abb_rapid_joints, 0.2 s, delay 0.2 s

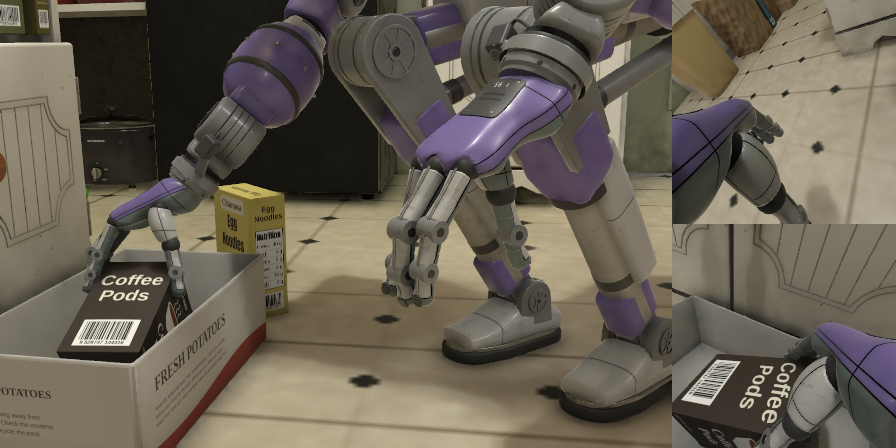R joints 32 28 -25 78 -35 -29 114, 447 -281 129, 24 25 -94, 74 -68 1, 95, tips 16 -8 124, 21 103 125, 4 101 125, -13 101 121. L joints 13 34 -16 119 -8 -45 43, 380 220 254, 0 0 -100, -100 0 0, 96, tips 15 12 123, 21 -106 124, 4 -106 125, -13 -107 122. Torso joints 16. Camera 764 621 413, -55 -81 -22, -82 57 -2
T_ROB_R: MoveAbsJ [32.0,28.3,-25.2,77.6,-34.6,-29.1,114.0], vmax, fine, tool0;
T_ROB_R: g_MoveTo 94.8;
T_ROB_R: Set_thumb [15.5,-7.7,124.1];
T_ROB_R: Set_index [21.3,103.4,124.8];
T_ROB_R: Set_middle [3.5,100.9,125.4];
T_ROB_R: Set_ring [-12.9,101.0,121.3];
T_ROB_L: MoveAbsJ [13.1,34.3,-16.3,119.4,-7.8,-44.8,42.7], vmax, fine, tool0;
T_ROB_L: g_MoveTo 96.0;
T_ROB_L: Set_thumb [15.0,12.0,123.1];
T_ROB_L: Set_index [21.1,-105.7,124.2];
T_ROB_L: Set_middle [4.0,-106.2,125.3];
T_ROB_L: Set_ring [-12.5,-106.9,121.5];
Set_torso [16.5];

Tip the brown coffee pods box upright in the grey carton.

T_ROB_R: MoveAbsJ [40.2,31.2,-35.5,84.7,-20.7,-50.9,92.8], vmax, fine, tool0;
T_ROB_R: g_MoveTo 79.5;
T_ROB_R: Set_thumb [14.6,21.9,127.0];
T_ROB_R: Set_index [20.1,85.9,128.4];
T_ROB_R: Set_middle [4.7,86.0,124.6];
T_ROB_R: Set_ring [-12.0,92.9,122.3];
